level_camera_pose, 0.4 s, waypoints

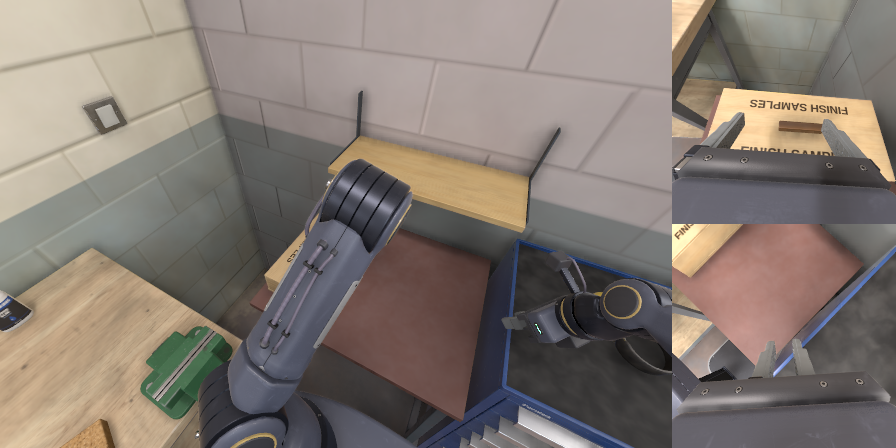R 356 523 257, -15 91 39, 94 0 35, 24. L -35 590 558, -64 68 36, 49 0 87, 110. Base. Camera 776, 0 70 71, 100 0 0
R589631314485591539594500535024 L491648390436568536549500587110 B500500500

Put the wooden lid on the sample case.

L492643384435567536549500587110
